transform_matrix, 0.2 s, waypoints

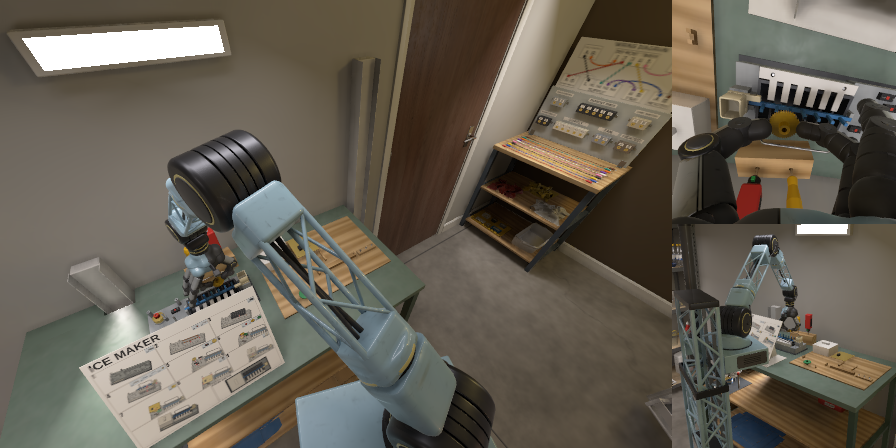R 638 471 140, -1 0 -100, -46 89 0, 29, tips 0 -27 158, 30 102 173, 0 25 160, -30 101 174. Base. Camera 20 184 928, 71 -17 -69, -24 -97 0
matrix: -0.887 -0.462 -0.007 0.638 -0.462 0.887 -0.004 0.471 0.008 -0.001 -1.000 0.140; gripper: 0.029; thumb: 0.000 -0.027 0.158; index: 0.030 0.102 0.173; middle: 0.000 0.025 0.160; ring: -0.030 0.101 0.174
base: 0.000 0.000 0.000

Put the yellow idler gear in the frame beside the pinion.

matrix: -0.903 -0.430 -0.001 0.619 -0.430 0.903 0.002 0.540 0.000 0.002 -1.000 0.139; gripper: 0.015; thumb: 0.000 -0.024 0.157; middle: 0.000 0.022 0.158; ring: -0.030 0.101 0.173
base: 0.000 0.000 0.001
